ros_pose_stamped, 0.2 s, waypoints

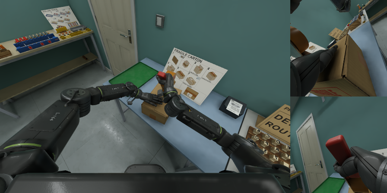R 546 -70 1167, 74 60 -31, 67 -59 46, 0, tips 13 36 102, 18 41 105, 5 36 101, -9 45 98, -23 58 91. L 520 -42 927, -3 -31 -95, 11 94 -31, 24, tips 47 -87 62, 22 -120 83, 4 -129 85, -15 -121 83, -34 -103 72. Base. Head 0 52. Camera 126 -2 1530, 61 0 -79, 0 -100 0
right_pose: {position: {x: 0.5459, y: -0.0704, z: 1.1674}, orientation: {x: -0.672, y: -0.451, z: -0.585, w: 0.054}}
right_gripper: {position: 0.0000}
right_thumb: {thumb_x: 0.0133, thumb_y: 0.0364, thumb_z: 0.1022}
right_index: {index_x: 0.0178, index_y: 0.0414, index_z: 0.1051}
right_middle: {middle_x: 0.0048, middle_y: 0.0359, middle_z: 0.1013}
right_ring: {ring_x: -0.0094, ring_y: 0.0453, ring_z: 0.0983}
right_little: {little_x: -0.0233, little_y: 0.0579, little_z: 0.0914}
left_pose: {position: {x: 0.5202, y: -0.0417, z: 0.9266}, orientation: {x: -0.057, y: -0.986, z: 0.157, w: 0.008}}
left_gripper: {position: 0.0243}
left_thumb: {thumb_x: 0.0469, thumb_y: -0.0875, thumb_z: 0.0621}
left_index: {index_x: 0.0224, index_y: -0.1197, index_z: 0.0826}
left_middle: {middle_x: 0.0039, middle_y: -0.1290, middle_z: 0.0853}
left_ring: {ring_x: -0.0151, ring_y: -0.1210, ring_z: 0.0826}
left_little: {little_x: -0.0335, little_y: -0.1035, little_z: 0.0715}
base: {forward: 0.0000, left: 0.0000, turn_left: 0.000}
head: {pan: -0.001, tilt: 0.909}

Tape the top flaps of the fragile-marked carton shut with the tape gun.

right_pose: {position: {x: 0.5332, y: -0.0602, z: 1.1638}, orientation: {x: -0.673, y: -0.450, z: -0.584, w: 0.056}}
right_thumb: {thumb_x: 0.0174, thumb_y: 0.0664, thumb_z: 0.0851}
right_index: {index_x: 0.0157, index_y: 0.0227, index_z: 0.0953}
right_middle: {middle_x: 0.0039, middle_y: 0.0315, middle_z: 0.0982}
right_ring: {ring_x: -0.0093, ring_y: 0.0421, ring_z: 0.0966}
right_little: {little_x: -0.0227, little_y: 0.0478, little_z: 0.0896}
left_pose: {position: {x: 0.5203, y: -0.0389, z: 0.9342}, orientation: {x: -0.057, y: -0.989, z: 0.137, w: 0.009}}
left_gripper: {position: 0.0142}
left_thumb: {thumb_x: 0.0473, thumb_y: -0.0871, thumb_z: 0.0622}
left_index: {index_x: 0.0214, index_y: -0.1147, index_z: 0.0871}
left_middle: {middle_x: 0.0069, middle_y: -0.1164, middle_z: 0.0970}
left_ring: {ring_x: -0.0151, ring_y: -0.1152, ring_z: 0.0884}
left_little: {little_x: -0.0336, little_y: -0.1035, little_z: 0.0716}
base: {forward: 0.0000, left: -0.0001, turn_left: 0.000}
head: {pan: 0.001, tilt: 0.909}
